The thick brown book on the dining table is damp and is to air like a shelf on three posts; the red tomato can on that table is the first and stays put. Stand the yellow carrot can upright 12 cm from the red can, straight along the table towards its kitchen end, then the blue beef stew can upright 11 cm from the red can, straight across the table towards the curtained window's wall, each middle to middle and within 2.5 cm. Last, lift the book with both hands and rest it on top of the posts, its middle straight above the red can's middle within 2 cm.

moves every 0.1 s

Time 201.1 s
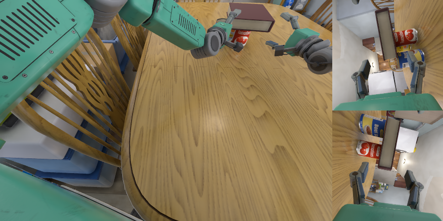C550 R607555399473499596501400499088e625517270 L566555407565500576501600500091e467510330 E520550

R502466478 L486466482
R503459482 L487459486
R503459485 L489459490
R503465488 L491464492
R502475492 L494474494
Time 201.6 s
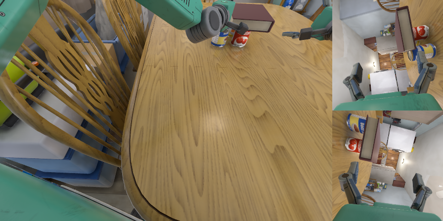C550 R609536390473499596500400499116e631504259 L560536400565500576501600500116e459493326 E520550

R500483495 L495484496
R499491497 L497492498
hold
hold
hold
L498498500
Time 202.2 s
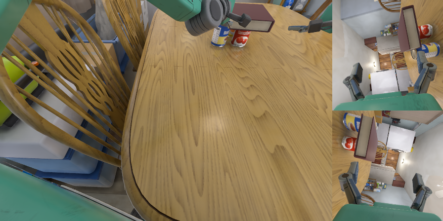C550 R610532389473499596500400499116e631502257 L559532399565500576501600500116e458490325 E520550

hold
R498498500
hold
hold
hold
hold
